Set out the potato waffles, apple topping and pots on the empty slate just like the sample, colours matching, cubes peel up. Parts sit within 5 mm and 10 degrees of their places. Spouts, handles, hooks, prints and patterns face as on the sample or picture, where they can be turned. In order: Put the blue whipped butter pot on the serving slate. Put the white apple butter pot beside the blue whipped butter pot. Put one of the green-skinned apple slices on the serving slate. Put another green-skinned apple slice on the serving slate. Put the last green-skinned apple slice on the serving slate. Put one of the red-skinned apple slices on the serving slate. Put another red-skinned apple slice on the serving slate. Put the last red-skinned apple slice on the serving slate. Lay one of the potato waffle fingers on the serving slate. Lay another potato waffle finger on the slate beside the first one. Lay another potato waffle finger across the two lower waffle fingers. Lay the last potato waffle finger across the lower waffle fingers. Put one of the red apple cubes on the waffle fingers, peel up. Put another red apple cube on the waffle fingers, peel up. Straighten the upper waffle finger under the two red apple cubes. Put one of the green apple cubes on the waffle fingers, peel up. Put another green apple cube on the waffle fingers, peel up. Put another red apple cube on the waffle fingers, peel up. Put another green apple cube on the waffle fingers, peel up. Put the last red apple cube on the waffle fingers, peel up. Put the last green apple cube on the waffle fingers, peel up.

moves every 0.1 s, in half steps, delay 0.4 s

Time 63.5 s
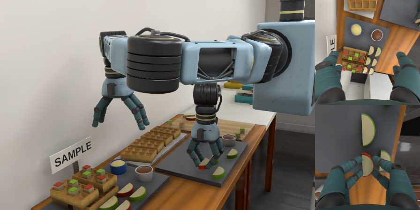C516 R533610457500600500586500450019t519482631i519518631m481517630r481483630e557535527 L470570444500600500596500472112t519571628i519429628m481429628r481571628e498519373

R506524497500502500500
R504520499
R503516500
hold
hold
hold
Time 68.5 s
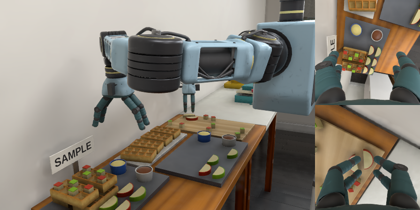C516 R534608598500600500509500600028t519478631i519522631m481522631r481478631e603527575 L470570444500600500596500472112t519571628i519429628m481429628r481571628e498519373

hold
R503498497
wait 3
R500508497i500499500m500499500r500501500
R500520497499498501500t500504499i500494499m500494499r500506499
R500530497t500501500i500499500m500499500r500501500
R500532497i500501500m500501500r500499500
R501528499
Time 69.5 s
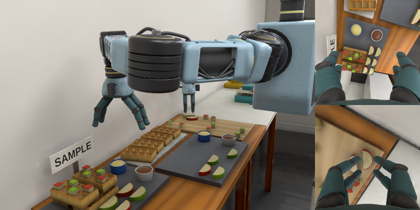C516 R534608598500600500509500600028t519478631i519522631m481522631r481478631e603528575 L470570444500600500596500472112t519571628i519429628m481429628r481571628e498519373

R501520499
R503510500
hold
hold
hold
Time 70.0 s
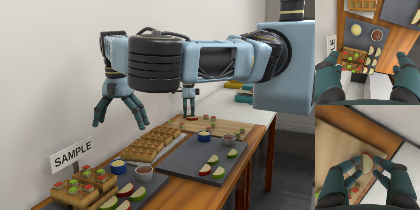C516 R534614598500600500508500600025t519479631i519521631m481521631r481479631e601530574 L470570444500600500596500472112t519571628i519429628m481429628r481571628e498519373

R501500499t500504500i500496500m500496500r500504500
hold
Rt500504500i500496500r500504500
Rt500501500
Rt500504499i500493498m500494498r500506498
Rt500504498m500493497r500507497
